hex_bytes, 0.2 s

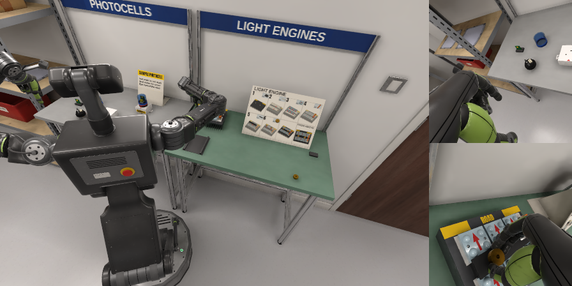R -49 787 1129, -1 100 1, 94 0 34, 20, tips 16 29 124, 24 64 126, 6 64 125, -10 43 56, -22 42 51. L -752 536 791, 0 100 0, 53 -1 -85, 36, tips 15 -12 124, 15 -82 125, 6 -43 74, -10 -40 66, -22 -39 59. Base. Camera 870, 4 70 71, 100 -5 0

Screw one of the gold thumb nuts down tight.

8037FB8047FE806CDBF2280080080080080C80680180F80A8008008008008008008008008008008008009FD800800800800800800800800800800800800800800800800800800
